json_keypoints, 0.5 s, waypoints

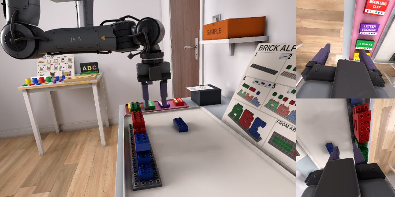R 334 -273 887, 0 0 -100, -99 -13 0, 44. L 320 140 881, 0 0 -100, 0 -100 0, 94. Base. Camera 323 -821 1062, -2 96 -28, 100 0 -7
{"right": {"points": [333.5, -272.6, 1007.2, 365.4, -268.9, 887.2, 301.6, -277.0, 887.2]}, "left": {"points": [319.5, 140.2, 1000.7, 319.5, 83.2, 880.6, 319.5, 197.2, 880.7]}, "base": [0.0, 0.0, 0.000]}

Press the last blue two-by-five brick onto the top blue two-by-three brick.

{"right": {"points": [413.2, -191.3, 937.4, 445.6, -187.3, 817.5, 381.8, -195.4, 817.2]}, "left": {"points": [319.5, 140.1, 1000.8, 319.5, 83.1, 880.8, 319.5, 197.1, 880.8]}, "base": [0.0, 0.2, 0.000]}
